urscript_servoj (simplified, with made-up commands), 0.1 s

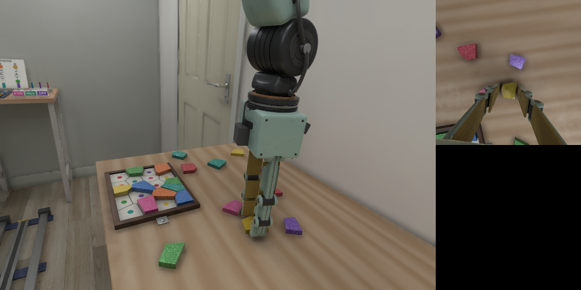R joints -3 46 110 0 24 21, 761 44 31, 0 0 -100, -31 -95 0, 54. Torso joints 154. Camera 470 -276 356, 47 81 -37, 88 -48 7
servoj([-0.0583, 0.8036, 1.9178, 0.0072, 0.4204, 0.3702])
rq_move(177)
set_torso([0.154])

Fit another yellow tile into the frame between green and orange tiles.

rq_move(197)
